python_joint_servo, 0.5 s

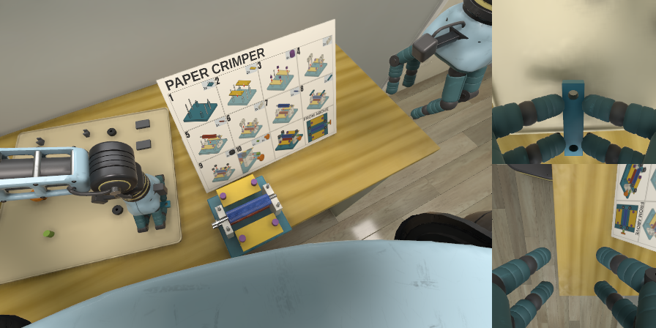R joints 101 91 -76 130 106 -109 28, 322 -342 306, 0 0 -100, 97 24 0, 40, tips 19 -28 131, 19 28 131, -19 28 131, -19 -28 132. L joints 90 48 -122 128 -112 65 82, 324 158 34, 0 0 -100, 100 -5 0, 12, tips 19 13 108, 19 -15 108, -19 -14 108, -19 14 108. Torso joints 761. Base. Head -13 63. Camera 114 -14 601, 44 -10 -89, -22 -98 0
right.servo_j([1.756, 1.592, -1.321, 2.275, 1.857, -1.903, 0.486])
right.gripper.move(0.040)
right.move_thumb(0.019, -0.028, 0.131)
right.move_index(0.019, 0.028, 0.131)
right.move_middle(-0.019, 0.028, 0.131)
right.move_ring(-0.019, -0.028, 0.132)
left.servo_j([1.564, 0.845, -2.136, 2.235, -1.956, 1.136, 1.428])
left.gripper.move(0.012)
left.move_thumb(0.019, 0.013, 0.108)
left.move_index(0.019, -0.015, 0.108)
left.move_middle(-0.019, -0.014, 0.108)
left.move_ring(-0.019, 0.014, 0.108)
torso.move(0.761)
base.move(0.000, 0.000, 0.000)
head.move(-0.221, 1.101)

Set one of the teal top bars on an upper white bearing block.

left.servo_j([1.675, 0.556, -2.036, 2.334, -1.794, 1.221, 1.009])
left.gripper.move(0.000)
left.move_thumb(0.019, 0.012, 0.107)
left.move_index(0.019, -0.011, 0.106)
left.move_middle(-0.019, -0.012, 0.107)
left.move_ring(-0.019, 0.012, 0.107)
